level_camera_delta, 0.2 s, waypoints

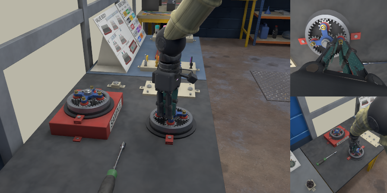R 70 435 714, -1 100 0, -50 0 -86, 16. Base. Camera 509, 0 47 88, 100 0 0

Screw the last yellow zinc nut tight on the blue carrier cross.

R500500500500498500508 B500500500
